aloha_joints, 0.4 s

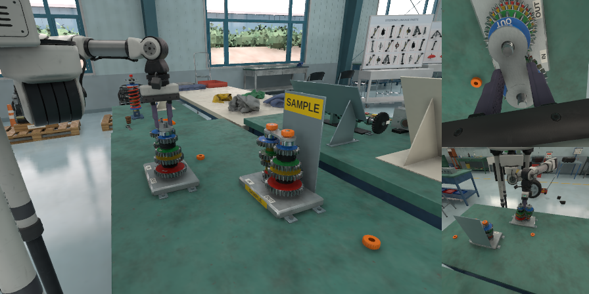R joints -93 105 77 139 70 87 58, 525 107 193, 0 -1 -100, -97 26 0, 31. Torso joints 640. Base. Camera 207 -622 389, 56 75 -35, 79 -61 -3
[-1.630, 1.832, 1.337, 2.421, 1.221, 1.519, 1.016, 0.28, 0.640, 0.000, 0.000, 0.000]

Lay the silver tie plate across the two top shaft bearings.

[-1.630, 1.832, 1.337, 2.422, 1.221, 1.518, 1.016, 0.48, 0.640, 0.000, 0.000, 0.000]
